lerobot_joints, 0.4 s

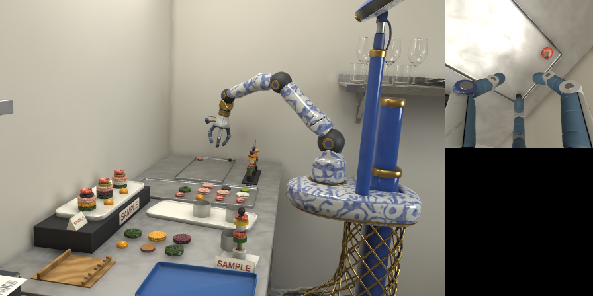R joints 17 40 -18 73 16 58 43, 597 -275 114, 19 -7 -98, 16 -98 10, 53, tips 0 -34 147, 30 17 147, -30 17 147. Torso joints 507. Base. Camera 233 1734 498, 16 -97 -20, -98 -17 4
{"j1.pos": 16.8, "j2.pos": 39.9, "j3.pos": -18.2, "j4.pos": 72.9, "j5.pos": 15.9, "j6.pos": 58.0, "j7.pos": 43.4, "grip.pos": 37, "thumb_x.pos": 0.0, "thumb_y.pos": -34.3, "thumb_z.pos": 146.6, "index_x.pos": 30.0, "index_y.pos": 17.1, "index_z.pos": 146.5, "middle_x.pos": -29.6, "middle_y.pos": 17.4, "middle_z.pos": 146.8, "t1.pos": 506.5, "forward.pos": 0.0, "left.pos": 0.0, "turn_left.pos": 0.0}

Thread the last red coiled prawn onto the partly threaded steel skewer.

{"j1.pos": 20.7, "j2.pos": 55.4, "j3.pos": -16.7, "j4.pos": 51.0, "j5.pos": 18.7, "j6.pos": 58.8, "j7.pos": 45.5, "grip.pos": 37, "thumb_x.pos": 0.0, "thumb_y.pos": -34.4, "thumb_z.pos": 146.5, "index_x.pos": 30.4, "index_y.pos": 17.7, "index_z.pos": 146.5, "middle_x.pos": -29.7, "middle_y.pos": 17.5, "middle_z.pos": 146.7, "t1.pos": 506.5, "forward.pos": 0.1, "left.pos": 0.0, "turn_left.pos": 0.0}
